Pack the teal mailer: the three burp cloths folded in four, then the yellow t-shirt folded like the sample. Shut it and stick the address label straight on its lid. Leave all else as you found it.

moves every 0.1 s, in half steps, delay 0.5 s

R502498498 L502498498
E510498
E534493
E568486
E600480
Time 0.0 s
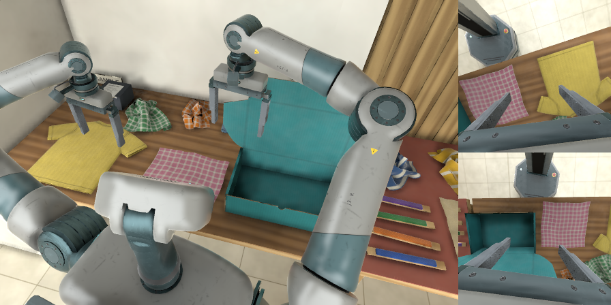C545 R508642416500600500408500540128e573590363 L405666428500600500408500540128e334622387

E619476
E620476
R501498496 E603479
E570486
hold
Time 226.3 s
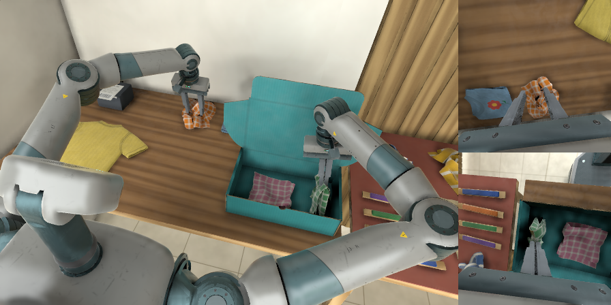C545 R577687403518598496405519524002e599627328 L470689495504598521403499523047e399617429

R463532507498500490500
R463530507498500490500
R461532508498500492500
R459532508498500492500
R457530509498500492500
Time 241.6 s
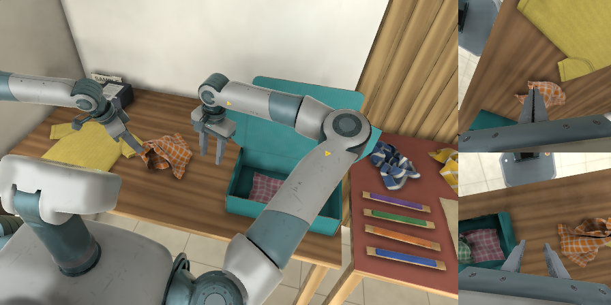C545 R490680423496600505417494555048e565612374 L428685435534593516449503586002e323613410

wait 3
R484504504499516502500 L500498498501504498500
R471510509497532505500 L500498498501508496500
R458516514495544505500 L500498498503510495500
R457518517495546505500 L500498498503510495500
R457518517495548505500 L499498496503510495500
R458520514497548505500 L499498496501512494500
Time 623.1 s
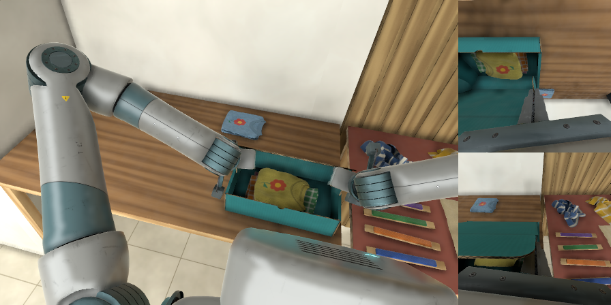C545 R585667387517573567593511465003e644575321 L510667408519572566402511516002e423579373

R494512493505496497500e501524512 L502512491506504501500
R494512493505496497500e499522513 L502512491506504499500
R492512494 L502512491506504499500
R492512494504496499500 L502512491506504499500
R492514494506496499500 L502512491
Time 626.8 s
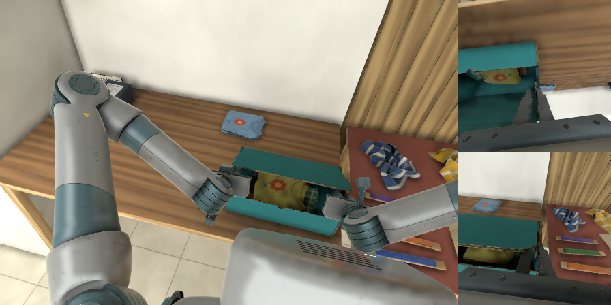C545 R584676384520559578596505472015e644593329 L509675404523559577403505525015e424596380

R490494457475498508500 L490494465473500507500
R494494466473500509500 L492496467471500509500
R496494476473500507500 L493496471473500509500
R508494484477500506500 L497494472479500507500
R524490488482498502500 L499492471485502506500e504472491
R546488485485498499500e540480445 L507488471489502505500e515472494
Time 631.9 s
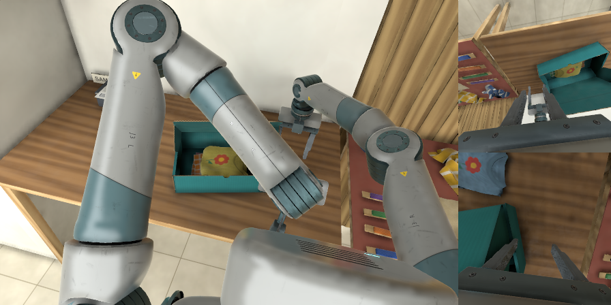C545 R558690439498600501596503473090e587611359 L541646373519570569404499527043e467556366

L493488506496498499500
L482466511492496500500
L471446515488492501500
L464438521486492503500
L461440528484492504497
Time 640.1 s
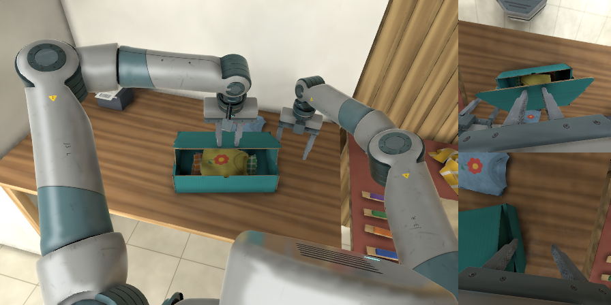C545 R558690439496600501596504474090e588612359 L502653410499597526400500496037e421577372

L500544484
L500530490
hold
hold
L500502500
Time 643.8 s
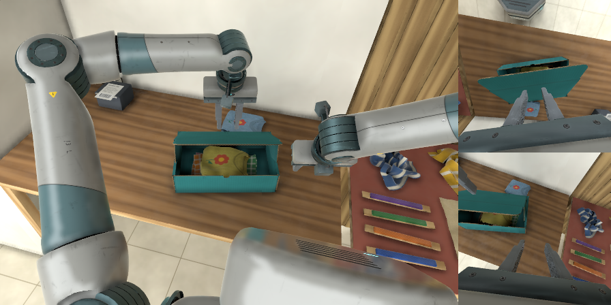C545 R552648383506583555600496496054e618551322 L502641420499597526400500496037e423573371

R499498496
hold
L501498496
L501496494
hold
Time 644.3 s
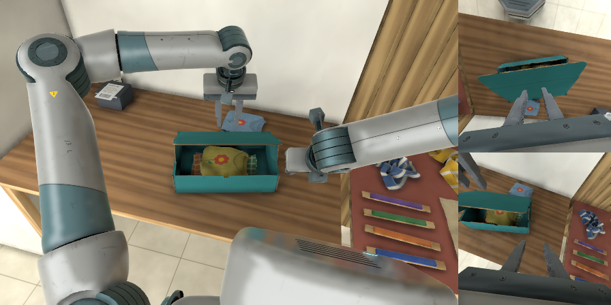C545 R550648382505583556600496497044e618551322 L502641420499597526400500496037e423573371

hold
L501498498
hold
hold
R497488521502498501500 L500506527498500500504
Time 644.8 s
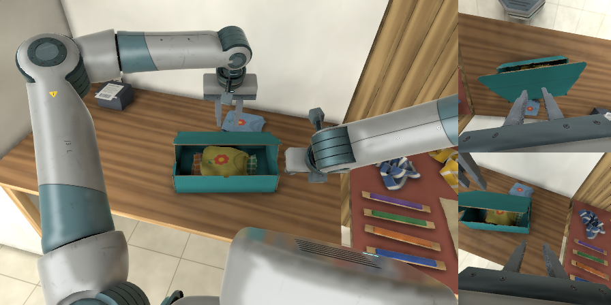C545 R550648382505583556600496497044e617551322 L501641420499597526400500496037e423573371

R489476542504496501500 L499514556496502501510
R483468558505494503500e496506509 L498522579e533528525
R478470561505494503500e490506511 L500526584496500499507e537528526
R474474554507494504500e489506513 L499530582
R470476544507494504500 L498530579498500500506
R463482534507492504500 L498534577498502500500
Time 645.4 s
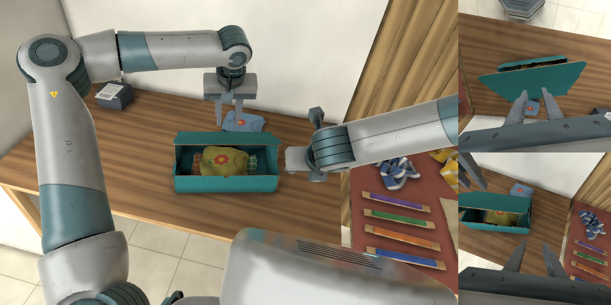C545 R549646385505582557600496497044e617551322 L501642423499597525400500496047e425575372

R459486526507492502500 L497536575498502500507
R453494520507496502500 L497542575498500500500
R448498513507498502500 L498546577498500500507
R439502504506500501500e445502526 L498552577
R433504502506500501500e436500526 L498556577500500500508
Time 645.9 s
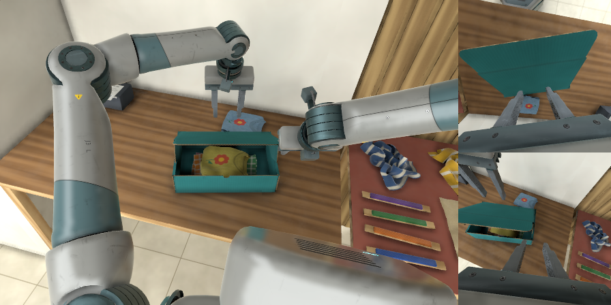C545 R544641396500580560600499502044e615552324 L501648441499598521400500497060e432581377

R430506498506500501500e430500527 L499560572500500500500
R428508499506500501500e433504529 L498562568498500500507
R432510498506500501500e435508528 L499566556
R435508501506500501500e436510526 L501570545500500500500
R437508503506498501500e440512523 L500574533
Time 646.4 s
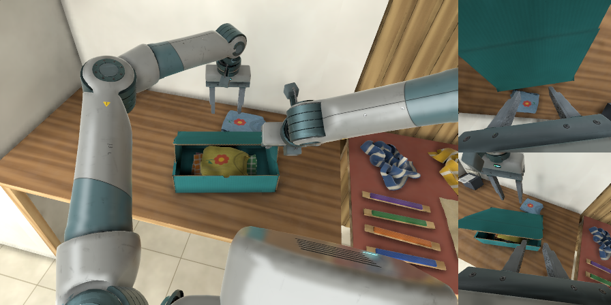C545 R532641399498577563600499504044e605552329 L501659458499598519400500497082e442591383

R437506503506498501500e441512520 L499576523
R439506502506500501500e443514520 L501578514
R441504504506500501500e445514518 L502576508
R450504504506500501500e450514516 L500570502500500500500
R460504506506500501500e460512514 L500560498
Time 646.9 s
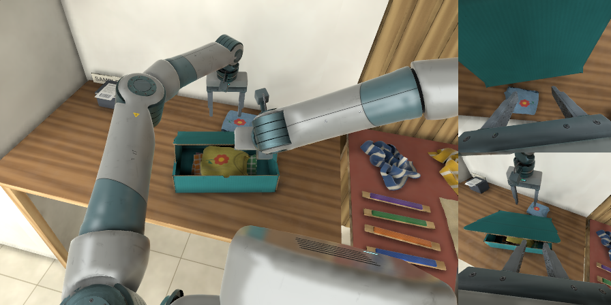C545 R518643400498575567600499504044e591552334 L500673470499599517400500497089e454603387

R472506503e472512511 L501548496
R480504503504500501500 L502534493
R488504503 L502520491
R491504504 L501506487
R495504505 L501498485
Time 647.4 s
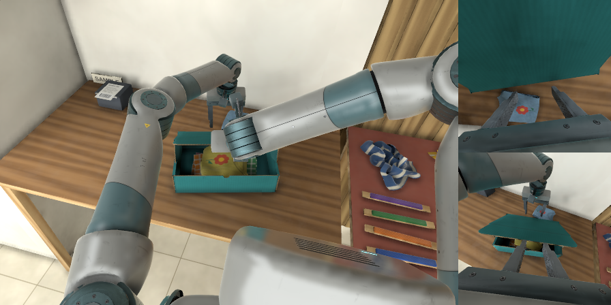C545 R506644401498572570600499504044e579554337 L500689473500599517400500497089e457612388

R498502507 L500496484
hold
hold
R502498500
hold
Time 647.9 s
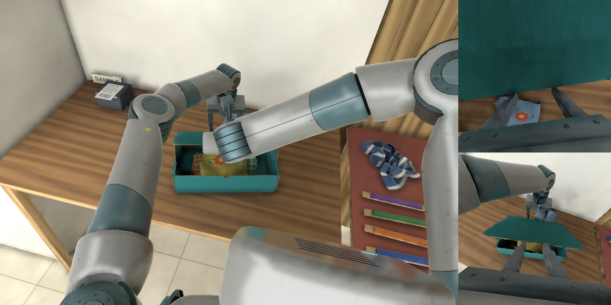C545 R502646403498570571600499504044e576556338 L500694471499599517400500497089e455614388

hold
hold
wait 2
R503496495 L503496495
hold
hold
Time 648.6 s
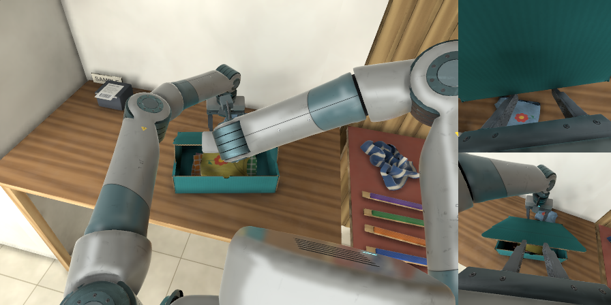C545 R502646404498570571600499504044e576556339 L500694470500599517400500497089e454614388

R503498497
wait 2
R502500500
R500502502
R501506504
R501506504
hold
R500500502
R500500500
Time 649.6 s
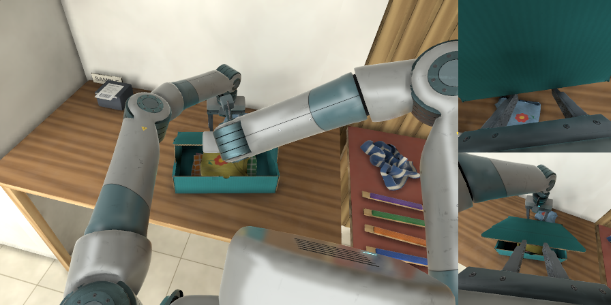C545 R503646404498570571600499504044e576557339 L500694470500599517400500497089e454614388

R500502500
R502502500
R501498498
hold
hold
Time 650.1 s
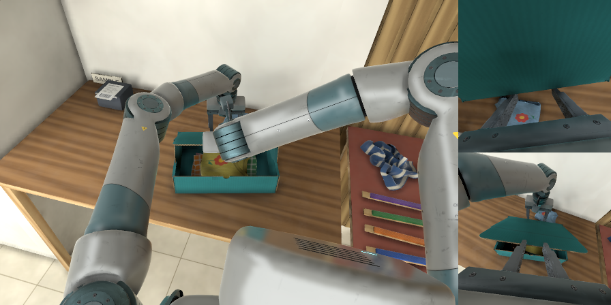C545 R502647405498570571600499504044e576558339 L500694470500599517400500497089e454614388

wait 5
R502500500
R502502501
R500504502499500502500
R500506502
R502510500
R501514498
R501516496
R501516496
R503516495
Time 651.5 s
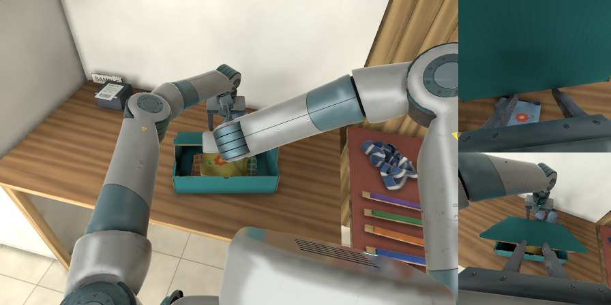C545 R502648405498571571600500504044e576558340 L500694470500598517400500497089e454614388

R503518495
R501518498502498500500
R501516498
R501516498
R501516498502500501500
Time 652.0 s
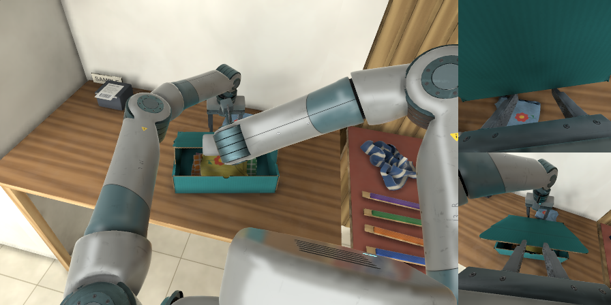C545 R502650404497571570600500503044e576559341 L500694470500598517400500497089e454614388

R501518498
R502518500
R502518500502498500500
R502518501
R502518501
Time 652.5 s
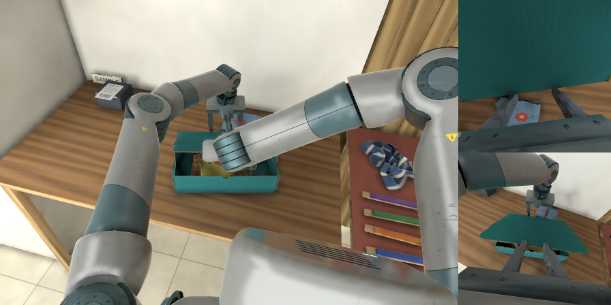C545 R502653403497570571600500504044e575561342 L500694470499598518400500497089e454614388

R503518503502500501500e494512508
R503518503504500501500e494512508
R501518504
R501518506
R501518506
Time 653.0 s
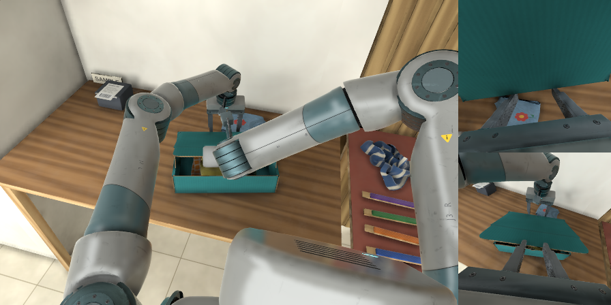C545 R502655401497570572600500504044e575562343 L500694471500598518400500497089e454614388

R502518508
R502520508
R502520510504498501500
R503520512
R503520514
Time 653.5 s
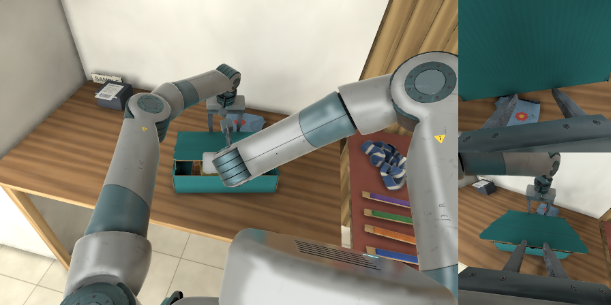C545 R502658400497569572600500504043e573563343 L500693471500598518400500497089e454614388

R503520514504500499500
R504520516
R502520516
R502518518504498501500
hold
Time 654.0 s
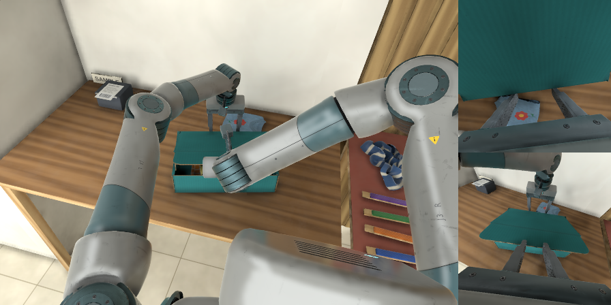C545 R502661399497568573600500504043e573565345 L500693471500598519400500497089e454614388

hold
hold
hold
R502506518
R503508520506500501500
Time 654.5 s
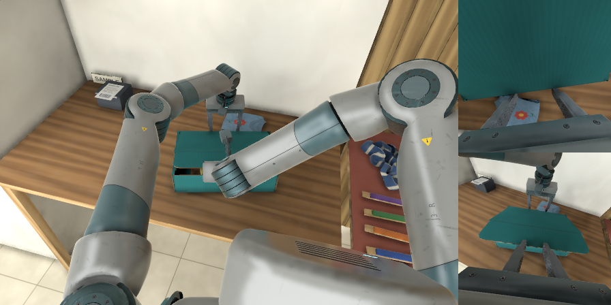C545 R502664399497568573600500504043e572567346 L500693472500598519400500497089e454614388

R503512520e494516508
R503514522508500500500
R503514520509500502500
R504514516509500502500
R503512512508500500500
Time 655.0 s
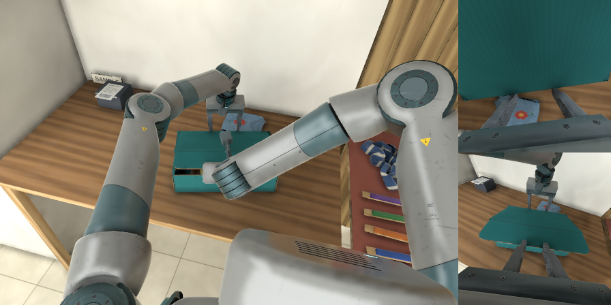C545 R502665399497568573600500504043e572568346 L500693472500598519400500497089e454614388

R503510512508500500500
R502510510
R502510510506500501500
R502510510506500501500
R503510512508500500500
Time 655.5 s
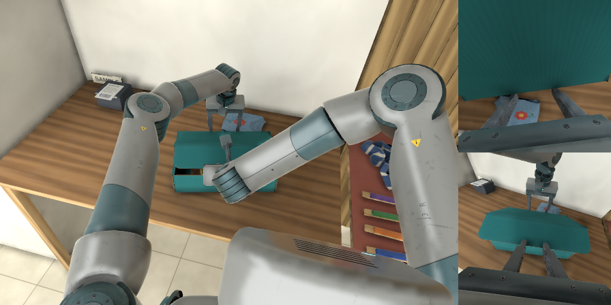C545 R502668402497565576600500504044e570571347 L500693471500598518400500497089e454614388

R503510512e506530515
Re510528514
hold
hold
hold
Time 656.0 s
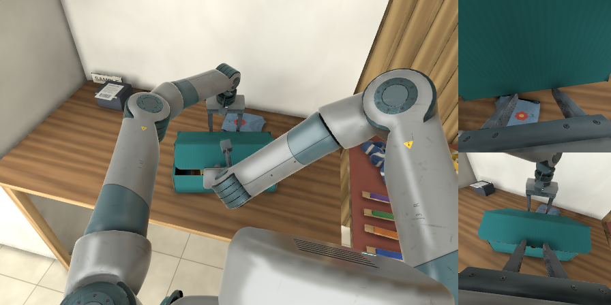C545 R502670403497562578600500504044e569573349 L500693471500598518400500497089e454614388

R501500504
R501504506
R502508508
R502510510
R500510510
R501510512
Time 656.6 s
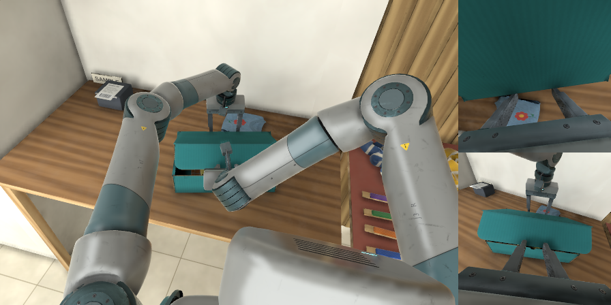C545 R502671404497561579600500504044e570576350 L500693471500598518400500497089e454614388

R501510512
R501510512
R501510512504498501500
R501508512e509526510
R501508512e511530512
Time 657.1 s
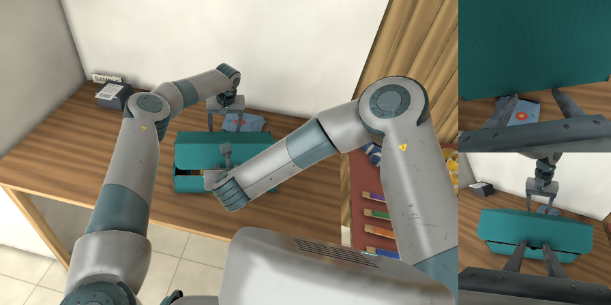C545 R502673405497561579600500504044e570578351 L500693471500598518400500497089e454614388

R501508512e513532513
R501508514500500500500e515532513
R501508514e513530511
R501508514
R501508512
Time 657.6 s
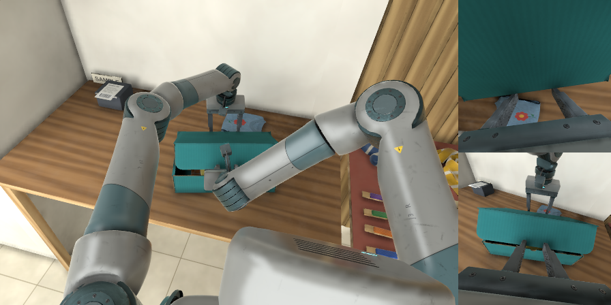C545 R502675408497560580600500504044e570582352 L500693471500598518400500497089e454614388

R501508514
R501506514
R501506514502500500500
R501506514
R501506514
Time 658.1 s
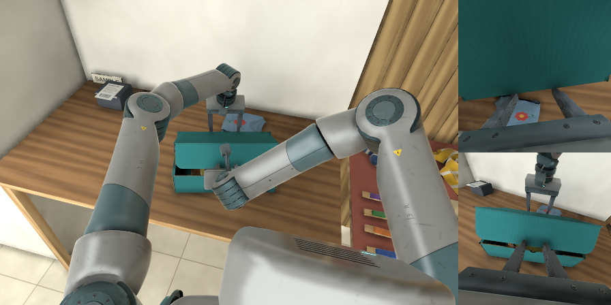C545 R502677410497560580600500504044e572586354 L500693471500598518400500497089e454613388

R501504514
R502504516
R502504516
R502504516
R502502516
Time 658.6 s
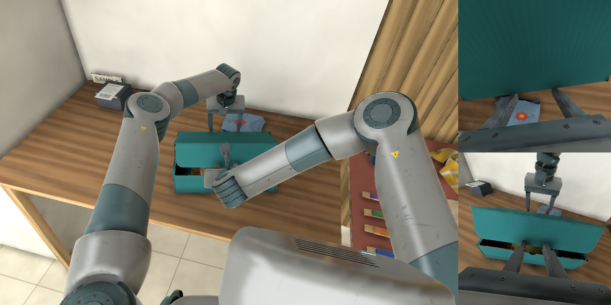C545 R502678413497559580600500504044e572588355 L500693471500598518400500497089e454613388

R502502516502500501500
R501502514e499508502
R501502512
R498500511
R499500513
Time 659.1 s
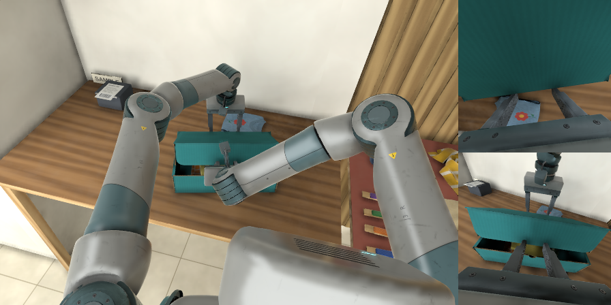C545 R502680416497559580600500504044e572589355 L500693471500598518400500497089e454613388

R501500512
R501498512
R501498512
R501496512
R501496512
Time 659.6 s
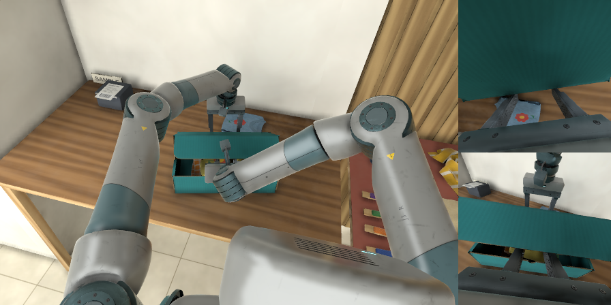C545 R502680419497559581600500504044e572590356 L500694470500599517400500497089e453614388

R500496510
R501496506
hold
R502498500
hold
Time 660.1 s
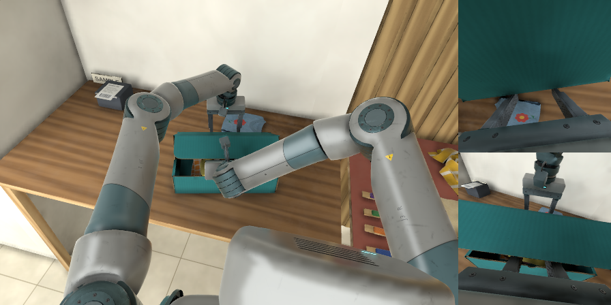C545 R502680422497559581600500504044e572591356 L500694470500599517400500497089e453614388

hold
hold
R501488477e499488496
R502480458e501478494
R503472444502500500500e502472491
R504470439e500474492
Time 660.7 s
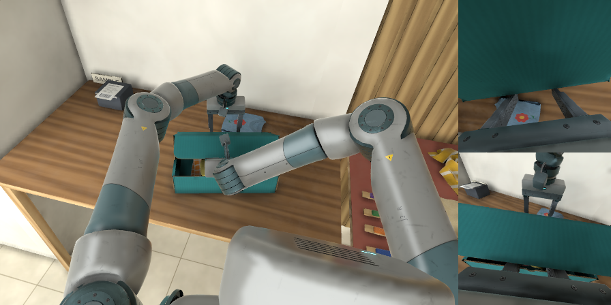C545 R502680424497559581600500504044e572592356 L500694470500599517400500497089e453614388

R502470442
R503468446502500500500
R504468448
R503468446504500501500
R504466448e495474489
R504466448504500501500
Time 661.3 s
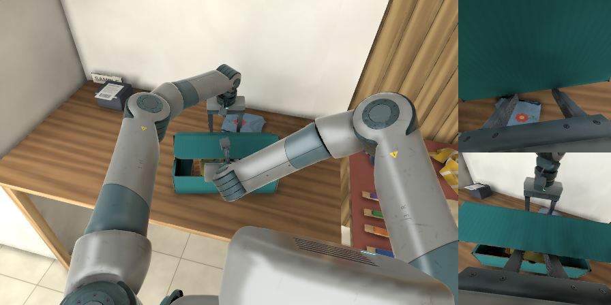C545 R502676415497558581600500504044e572586354 L500694470500599517400500497089e454614388

R502466458504500499500
R502468467504500499500
R504468481504502499500
R502468489506502501500
R501470496
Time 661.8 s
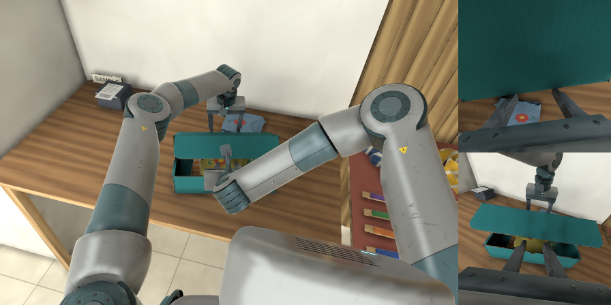C545 R502670404496556583600500504044e572580352 L500694470500599517400500497089e454614388

R501476498506500501500
R502480501e501490496
R501486506504500501500
R500488510504500499500
R501492512504500499500
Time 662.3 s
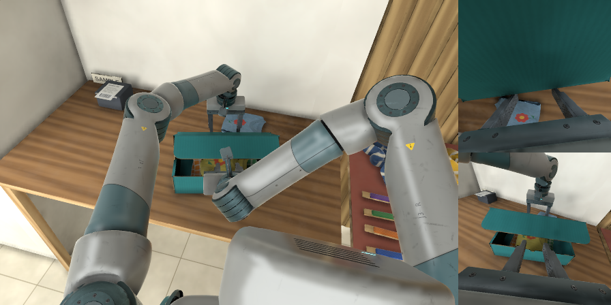C545 R502663399497554584600500504044e572576350 L500694470500599517400500497089e454614388

R500494510
hold
hold
hold
hold
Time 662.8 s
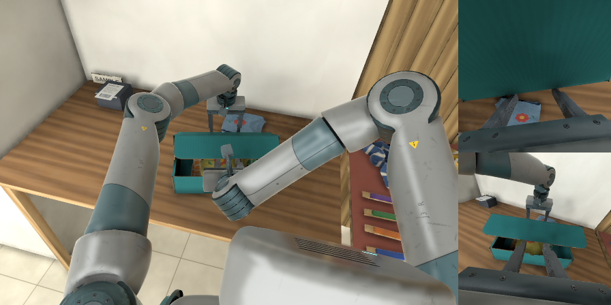C545 R502660401497551586600500504044e571574349 L500694470500599517400500497089e454614388

R502498500
R501496504
R502494510
R503492512
R502494510
R502498508
R499502506
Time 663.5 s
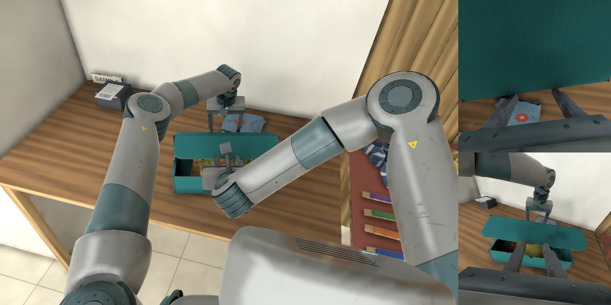C545 R502660402497550586600500504044e571575350 L500694470500599517400500497089e454614388

hold
R500504502
R500506500
R502510500
R502512500e499510504
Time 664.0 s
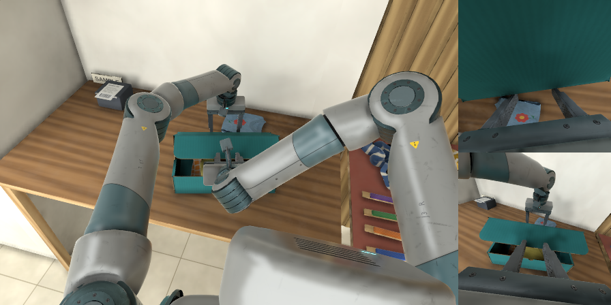C545 R502659405497550586600500504044e572575350 L500694470500599517400500497089e454614388

R502514500e499512504
R500514500e497512505
R500514500e499514506
R502514500e499514506
R502514500
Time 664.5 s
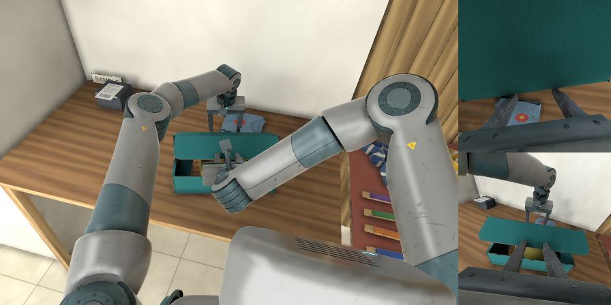C545 R502661406497550586600499504044e572576350 L500694470500599517400500497089e454614388

R502514500
R500512500
R500512500
R501514498
R501514498
